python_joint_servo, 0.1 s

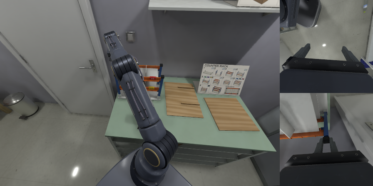R joints 0 51 -41 38 3 68 26, 668 -472 275, 27 -31 -91, 75 66 0, 21. L joints 43 -29 -22 123 -21 67 -39, 90 441 252, 0 0 -100, -34 94 0, 110. Torso joints 414. Base. Head -45 48. Camera 27 -56 743, 47 -47 -75, -71 -71 0
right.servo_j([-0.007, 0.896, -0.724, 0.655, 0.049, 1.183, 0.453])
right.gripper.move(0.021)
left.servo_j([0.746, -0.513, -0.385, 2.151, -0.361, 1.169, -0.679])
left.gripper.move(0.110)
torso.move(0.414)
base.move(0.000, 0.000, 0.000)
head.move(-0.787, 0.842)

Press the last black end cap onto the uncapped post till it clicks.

right.servo_j([-0.014, 0.892, -0.725, 0.686, 0.046, 1.158, 0.456])
right.gripper.move(0.000)
head.move(-0.784, 0.842)
